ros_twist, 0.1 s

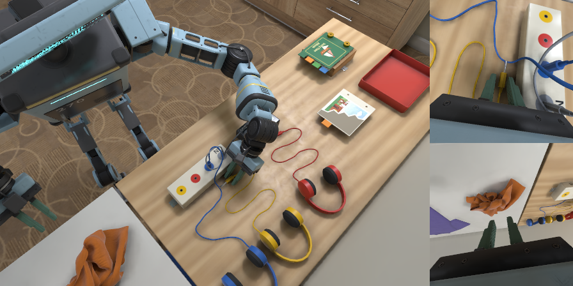R 478 -218 200, 55 20 -81, -34 94 0, 25. L 574 281 17, 8 -57 -82, -99 -14 -1, 25. Base. Camera 874 49 902, -43 25 -86, 54 84 -3

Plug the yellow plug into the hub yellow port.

right_twist: {linear: {x: 0.000, y: 0.000, z: 0.000}, angular: {x: 0.00, y: 0.00, z: 0.00}}
right_gripper: {position: 0.025}
left_twist: {linear: {x: 0.000, y: 0.000, z: 0.000}, angular: {x: 0.00, y: 0.00, z: 0.00}}
left_gripper: {position: 0.000}
cmd_vel: {linear: {x: 0.000, y: 0.000}, angular: {z: 0.00}}
